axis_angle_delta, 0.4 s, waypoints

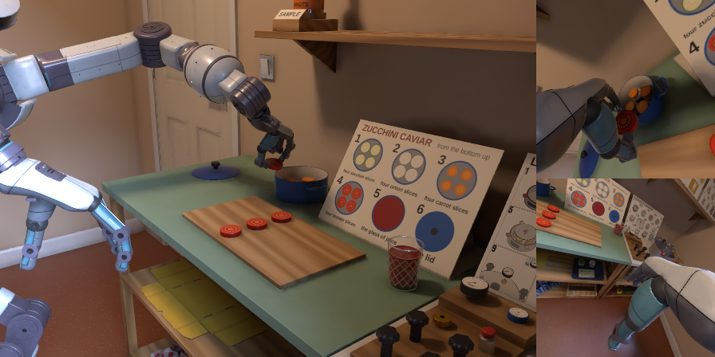R 491 -490 186, 0 0 -100, 100 0 0, 119, tips 21 -14 152, 30 130 154, 6 130 155. L 863 190 126, -14 21 -97, -74 -67 -4, 31, tips 24 -23 137, 24 -94 139, 9 -54 84. Base. Camera 731 -1199 543, 8 95 -32, 100 -9 0

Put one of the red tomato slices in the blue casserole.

right position: 0.0 0.0 0.0; rotation: 1.00 -0.09 -0.02 0.1
left position: 5.7 7.3 -1.1; rotation: 0.56 0.22 0.80 13.4; gripper: 2.8; thumb: 0.0 -0.2 0.0; index: 0.0 0.2 0.0; middle: 0.0 0.0 -0.1
